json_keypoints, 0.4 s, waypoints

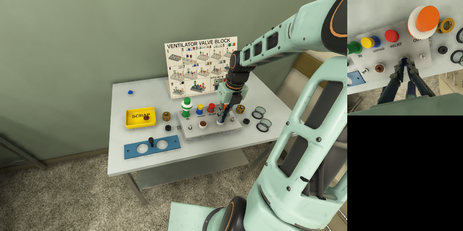R 483 -22 77, 0 0 -100, 34 -94 0, 11. Base. Camera -2 145 610, 65 8 -75, 13 -99 0
{"arm": {"points": [483.2, -22.3, 197.0, 477.4, -8.0, 77.0, 488.0, -36.9, 77.0]}, "base": [0.0, 0.0, 0.000]}

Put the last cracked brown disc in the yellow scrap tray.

{"arm": {"points": [483.1, -22.4, 197.2, 475.0, -2.0, 77.2, 490.4, -43.2, 77.2]}, "base": [0.0, 0.1, 0.000]}
